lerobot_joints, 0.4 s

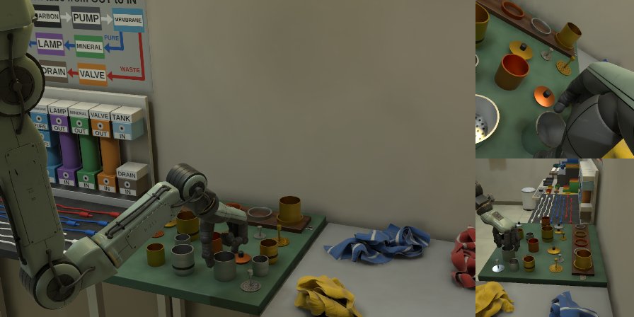R joints 14 -1 117 8 -80 -11, 548 -71 63, 0 0 -100, 100 -3 0, 41, tips 20 14 148, 19 98 150, 8 52 89, -13 48 80. Torso joints 672. Base. Camera -595 -1107 895, 71 61 -36, 64 -77 -4
{"j1.pos": 14.1, "j2.pos": -0.8, "j3.pos": 116.6, "j4.pos": 7.5, "j5.pos": -79.7, "j6.pos": -11.4, "grip.pos": 36, "thumb_x.pos": 19.6, "thumb_y.pos": 14.4, "thumb_z.pos": 148.4, "index_x.pos": 19.3, "index_y.pos": 97.6, "index_z.pos": 149.8, "middle_x.pos": 7.9, "middle_y.pos": 52.3, "middle_z.pos": 89.2, "ring_x.pos": -13.3, "ring_y.pos": 48.4, "ring_z.pos": 79.7, "t1.pos": 672.1, "forward.pos": 0.0, "left.pos": 0.0, "turn_left.pos": 0.0}

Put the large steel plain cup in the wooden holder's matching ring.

{"j1.pos": 14.2, "j2.pos": -1.5, "j3.pos": 115.1, "j4.pos": 7.6, "j5.pos": -77.3, "j6.pos": -11.7, "grip.pos": 28, "thumb_x.pos": 19.6, "thumb_y.pos": 20.7, "thumb_z.pos": 148.4, "index_x.pos": 19.3, "index_y.pos": 89.8, "index_z.pos": 149.8, "middle_x.pos": 7.9, "middle_y.pos": 52.7, "middle_z.pos": 88.8, "ring_x.pos": -13.5, "ring_y.pos": 48.7, "ring_z.pos": 79.3, "t1.pos": 672.1, "forward.pos": 0.1, "left.pos": 0.0, "turn_left.pos": 0.0}
